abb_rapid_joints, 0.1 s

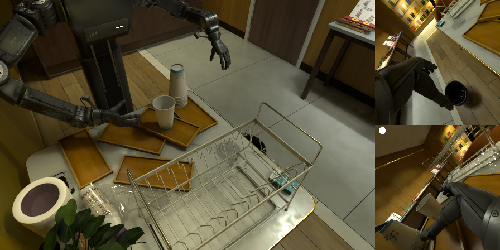R joints 70 53 -124 104 76 44 77, 444 -82 895, -5 100 -1, 100 5 1, 81, tips 13 -19 99, 18 97 100, 3 98 101, -10 98 97, -23 93 82. L joints -33 53 31 124 53 -64 13, 383 419 883, 0 0 -100, -100 0 0, 81, tips 13 10 103, 18 -89 104, 3 -89 105, -11 -90 102, -24 -88 86. Torso joints 718. Base. Camera 1131 -320 1509, -56 42 -71, 60 80 0
T_ROB_R: MoveAbsJ [69.6,53.3,-123.6,104.3,75.5,43.8,76.8], vmax, fine, tool0;
T_ROB_R: g_MoveTo 80.6;
T_ROB_R: Set_thumb [12.7,-18.5,99.2];
T_ROB_R: Set_index [17.5,97.1,99.5];
T_ROB_R: Set_middle [3.0,97.7,100.5];
T_ROB_R: Set_ring [-10.3,97.7,97.3];
T_ROB_R: Set_little [-22.9,93.1,81.9];
T_ROB_L: MoveAbsJ [-32.9,53.1,30.9,124.3,52.9,-64.4,12.5], vmax, fine, tool0;
T_ROB_L: g_MoveTo 80.6;
T_ROB_L: Set_thumb [12.6,10.3,103.3];
T_ROB_L: Set_index [17.7,-89.0,104.3];
T_ROB_L: Set_middle [3.3,-89.5,105.3];
T_ROB_L: Set_ring [-10.6,-90.1,102.1];
T_ROB_L: Set_little [-23.7,-87.9,85.7];
Set_torso [718.5];
Set_base [0.0,0.0,0.0];

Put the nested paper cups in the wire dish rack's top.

T_ROB_R: MoveAbsJ [69.6,53.3,-123.6,104.4,75.7,43.7,76.7], vmax, fine, tool0;
T_ROB_R: Set_thumb [12.6,-18.6,99.1];
T_ROB_R: Set_middle [3.1,97.7,100.5];
T_ROB_R: Set_ring [-10.2,97.8,97.2];
T_ROB_R: Set_little [-23.4,94.9,80.1];
T_ROB_L: MoveAbsJ [-32.9,53.1,30.9,124.2,53.0,-64.3,12.5], vmax, fine, tool0;
Set_base [22.7,-45.0,6.7];
